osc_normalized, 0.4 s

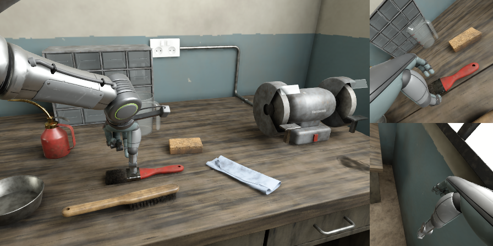R 568 -451 273, 0 0 -100, 100 0 0, 114, tips 18 -13 147, 25 124 148, 5 125 149, -15 125 145, -33 123 122. L 308 695 56, 0 0 -100, -74 -67 0, 68, tips 18 -13 148, 28 -98 149, 7 -99 149, -11 -48 79, -26 -46 71. Camera -170 280 435, 81 43 -40, 47 -88 1

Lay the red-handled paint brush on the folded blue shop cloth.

[0.000, 0.000, 0.000, 0.000, 0.000, 0.000, -1.00, 0.000, 0.000, 0.000, 0.000, 0.000, 0.000, 0.000, 0.000, 0.000, 0.000, 0.000, 0.000, 0.000, 0.000, 0.000, -0.004, -0.005, -0.169, 0.006, 0.000, 0.007, -0.19, 0.000, 0.000, 0.000, 0.000, 0.000, 0.000, 0.000, 0.000, 0.000, 0.000, 0.000, 0.000, 0.000, 0.000, 0.000]
